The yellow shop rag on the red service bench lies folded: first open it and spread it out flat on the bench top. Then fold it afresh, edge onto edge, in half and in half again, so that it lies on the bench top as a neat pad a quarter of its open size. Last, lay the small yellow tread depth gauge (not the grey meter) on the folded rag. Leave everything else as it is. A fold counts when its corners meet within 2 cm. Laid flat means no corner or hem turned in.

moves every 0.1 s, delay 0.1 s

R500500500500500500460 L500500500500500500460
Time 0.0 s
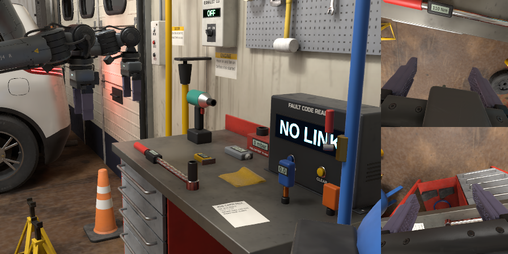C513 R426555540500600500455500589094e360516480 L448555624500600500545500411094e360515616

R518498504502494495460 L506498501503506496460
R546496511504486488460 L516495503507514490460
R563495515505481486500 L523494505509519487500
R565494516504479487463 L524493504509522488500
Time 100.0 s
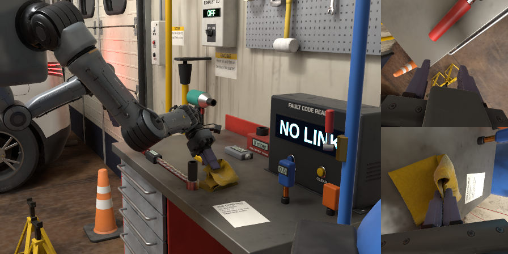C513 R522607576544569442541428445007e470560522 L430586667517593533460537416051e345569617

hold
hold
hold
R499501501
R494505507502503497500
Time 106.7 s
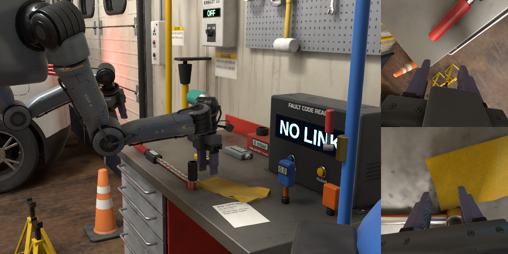C513 R516611581503600498562496422047e441570544 L430586667517593533460537416051e345569617

R499517500
R500509500
R501505501
R500504500
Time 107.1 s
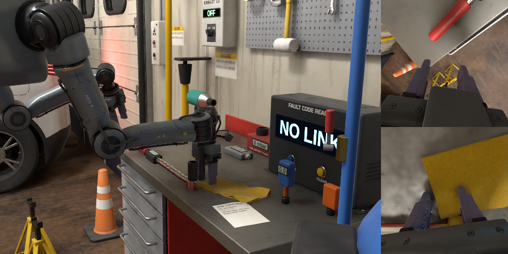C513 R515619581502600496563496422047e442571540 L430586667517593533460537416051e345569617

hold
hold
R500502500499500499460
R501502500499500499460
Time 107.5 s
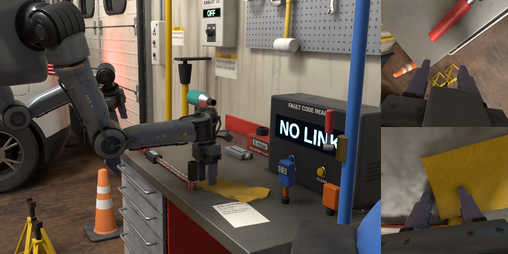C513 R515619581502600497563496423047e442571539 L430586667517593533460537416051e345569617

R501503499499500499460
hold
R502502497499501499463
R501503497499500499500
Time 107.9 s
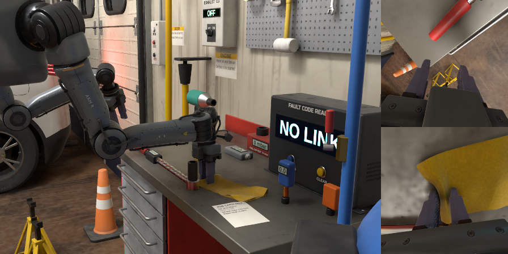C513 R516619581503600496563495423015e443571539 L430586667517593533460537416051e345569617

R499503499
R499503499
hold
R499503499499500500500
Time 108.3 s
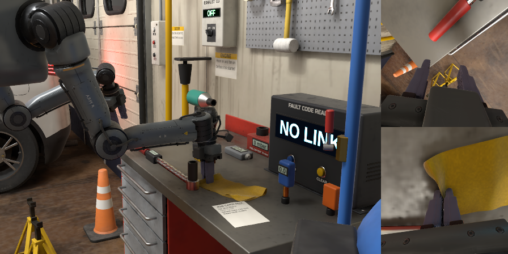C513 R516619580504600495563493423007e443571538 L430586667517593533460537416051e345569617

hold
hold
R501491502501502501500
R502479506501503501500
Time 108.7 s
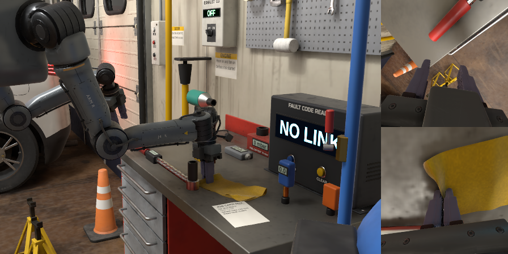C513 R516619580504600494563493423007e443571538 L430586667517593533460537416051e345569617

R503473509501503501500
R503474508501503501500
R502484504
hold
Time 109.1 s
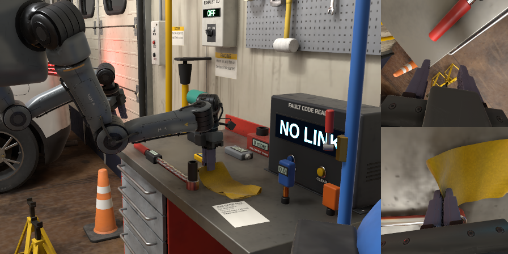C513 R517608584503600496560495420007e443569546 L430586667517593533460537416051e345569617

hold
hold
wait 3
R500501501
hold
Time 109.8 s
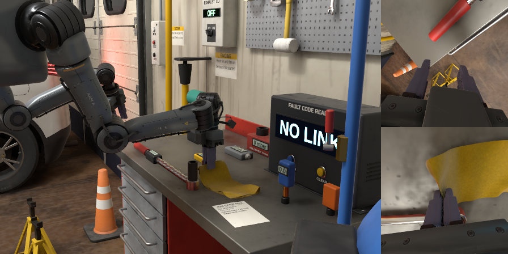C513 R517608584503600496559495420007e443569546 L430586667517593533460537416051e345569617

R500500500
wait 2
R500499500 L500499500
R500494500e500495499 L500494500e500495500
R500486500e500487499 L500486500e500486500
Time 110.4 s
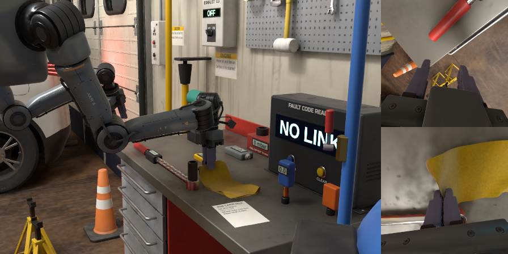C513 R517608584502600496559495420007e443569546 L430586667517593533460537416051e345569617

R500480501e500480500 L501479500e501480500
R500476501e499478502 L500475500e502478500
R500475500e499479503 L500475500e502479500
R500478500e500480502 L500478500e501480500
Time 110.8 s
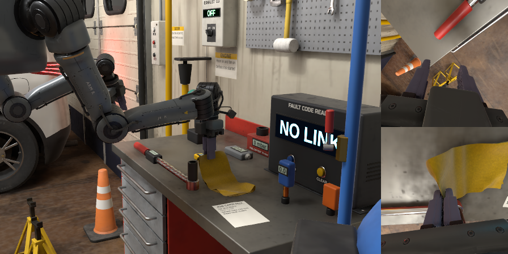C513 R517598584503600496559495420007e443561547 L430576667517593533460537416051e345561616

R500481500e500481500 L500482500e500481500
R500486500e501482497 L500487500e497481500
Re501488496 L500494500e497487501
hold
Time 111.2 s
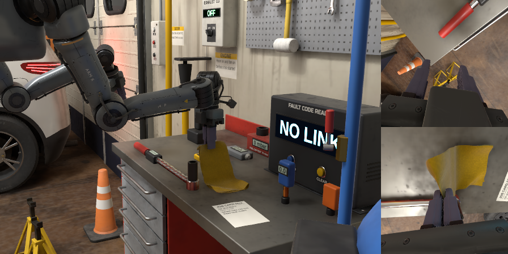C513 R518591584503600496559495420007e443552547 L430569667517593533460537416051e345553616

hold
hold
hold
R500499500
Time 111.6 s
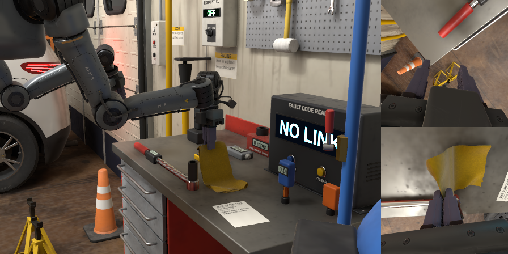C513 R517591584503600496559495420007e443551546 L430569667517593533460537416051e345552617

R502496504500501500500
R508485518500504500500
R513474531500507500500
R515469536500508499500
